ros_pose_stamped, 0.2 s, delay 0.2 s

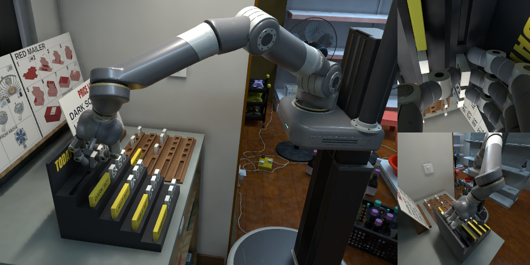R 761 287 1044, 32 -36 -87, 93 -6 37, 9, tips 0 -17 176, 30 14 178, 0 16 178, -30 13 178. Base. Camera 478 1088 1541, -1 -89 -46, -100 -1 4
pose: {position: {x: 0.7605, y: 0.2866, z: 1.0443}, orientation: {x: 0.727, y: 0.639, z: 0.001, w: 0.252}}
gripper: {position: 0.0094}
thumb: {thumb_x: 0.0000, thumb_y: -0.0168, thumb_z: 0.1756}
index: {index_x: 0.0303, index_y: 0.0135, index_z: 0.1777}
middle: {middle_x: 0.0000, middle_y: 0.0159, middle_z: 0.1781}
ring: {ring_x: -0.0303, ring_y: 0.0135, ring_z: 0.1779}
base: {forward: 0.0000, left: 0.0000, turn_left: 0.000}

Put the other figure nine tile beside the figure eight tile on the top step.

pose: {position: {x: 0.7630, y: 0.2819, z: 1.0341}, orientation: {x: 0.727, y: 0.629, z: 0.039, w: 0.272}}
gripper: {position: 0.0000}
thumb: {thumb_x: 0.0000, thumb_y: -0.0153, thumb_z: 0.1749}
index: {index_x: 0.0303, index_y: 0.0140, index_z: 0.1778}
middle: {middle_x: 0.0000, middle_y: 0.0143, middle_z: 0.1781}
ring: {ring_x: -0.0303, ring_y: 0.0134, ring_z: 0.1780}
base: {forward: -0.0002, left: 0.0000, turn_left: 0.000}
